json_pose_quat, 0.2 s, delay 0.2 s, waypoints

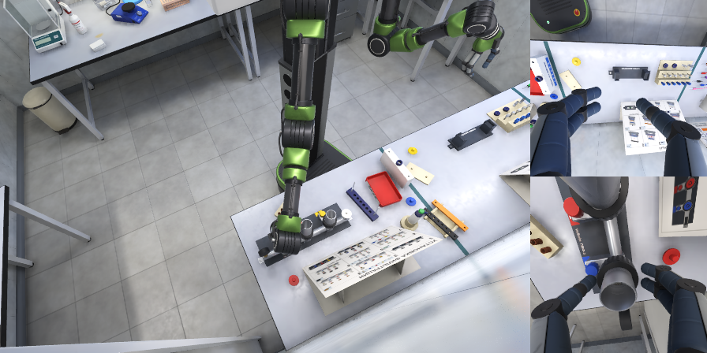R 361 -623 113, 2 -1 -100, 93 -37 2, 62, tips 0 -40 145, 12 39 147, -12 39 147. L 448 323 386, 19 6 -98, 34 93 12, 48, tips 0 33 145, 12 -32 147, -12 -32 146. Base. Camera 627 -796 1218, -42 25 -87, 66 74 -10
{"right": {"position": [0.361, -0.623, 0.113], "rotation": [0.007, 0.828, 0.561, 0.005], "gripper": 0.062, "thumb": [0.000, -0.040, 0.145], "index": [0.012, 0.039, 0.147], "middle": [-0.012, 0.039, 0.147]}, "left": {"position": [0.448, 0.323, 0.386], "rotation": [0.091, 0.180, 0.978, 0.045], "gripper": 0.048, "thumb": [0.000, 0.033, 0.145], "index": [0.012, -0.032, 0.147], "middle": [-0.012, -0.032, 0.146]}, "base": [0.000, 0.000, 0.000]}

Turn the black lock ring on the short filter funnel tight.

{"right": {"position": [0.358, -0.623, 0.114], "rotation": [0.003, 0.477, 0.879, 0.004], "gripper": 0.063}, "left": {"rotation": [0.090, 0.183, 0.978, 0.045], "thumb": [0.000, 0.034, 0.145], "middle": [-0.012, -0.033, 0.146]}}
